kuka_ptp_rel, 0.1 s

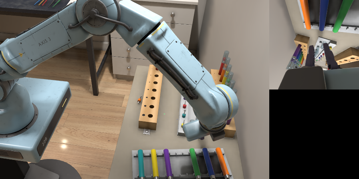R joints -4 52 -19 80 31 62 14, 699 -2 93, 17 34 -92, -90 -33 -29, 23. Torso joints 506. Camera 546 -500 684, -11 74 -67, 99 15 1

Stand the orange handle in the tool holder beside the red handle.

PTP_REL {A1 2.69, A2 3.19, A3 0.43, A4 -5.35, A5 -1.11, A6 4.70, A7 0.64}
